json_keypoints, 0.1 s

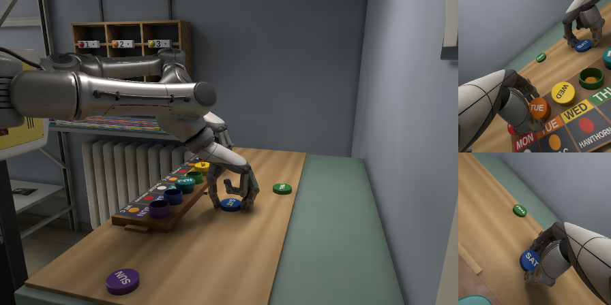R 723 41 885, 1 -1 -100, 95 32 0, 44, tips 14 20 134, 25 81 136, 7 79 136, -11 44 71. L 593 248 919, 0 0 -100, -100 -5 0, 45, tips 13 -19 134, 26 -80 136, 7 -80 135, -11 -46 60. Base. Camera 948 -630 1208, -31 91 -28, 95 32 0
{"right": {"points": [722.5, 41.3, 1005.4, 692.7, 30.3, 885.2, 753.6, 50.9, 885.5], "thumb": [13.5, 19.9, 134.3], "index": [25.5, 81.5, 136.2], "middle": [6.5, 79.3, 135.9], "ring": [-10.7, 43.7, 71.2]}, "left": {"points": [593.4, 247.5, 1039.2, 560.7, 246.2, 919.3, 625.8, 249.3, 919.2], "thumb": [13.3, -18.5, 134.3], "index": [26.1, -80.1, 135.6], "middle": [6.6, -79.6, 135.3], "ring": [-11.2, -46.3, 60.4]}, "base": [0.0, 0.0, 0.000]}

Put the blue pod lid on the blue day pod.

{"right": {"points": [722.5, 41.2, 1004.4, 699.3, 32.3, 884.4, 746.4, 48.3, 884.4], "thumb": [13.5, 18.7, 134.3], "index": [25.5, 73.5, 135.2], "middle": [6.5, 79.0, 135.9], "ring": [-10.7, 43.7, 71.3]}, "left": {"points": [592.7, 247.4, 1052.0, 558.2, 246.1, 932.1, 626.8, 249.3, 931.9], "thumb": [13.3, -16.5, 134.3], "index": [26.1, -83.1, 135.6], "middle": [6.6, -82.6, 135.3], "ring": [-11.2, -46.0, 60.1]}}
